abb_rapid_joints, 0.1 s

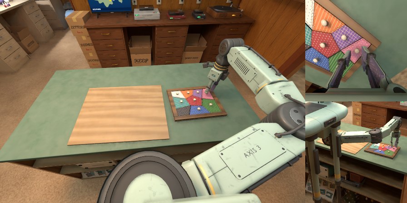R joints 79 99 -90 79 99 -91 143, 689 -378 60, 0 0 -100, 60 -80 0, 29. Torso joints 620. Base. Head -5 51. Camera 232 -7 544, 63 -6 -78, -9 -100 0
MoveAbsJ [79.0,98.6,-90.3,78.9,98.5,-91.3,142.8], vmax, fine, tool0;
g_MoveTo 29.1;
Set_torso [619.9];
Set_base [0.0,0.0,0.0];
Set_head [-5.0,50.9];

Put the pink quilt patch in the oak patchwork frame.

MoveAbsJ [80.7,101.6,-89.2,82.6,101.4,-92.2,145.0], vmax, fine, tool0;
g_MoveTo 30.3;
Set_torso [618.3];
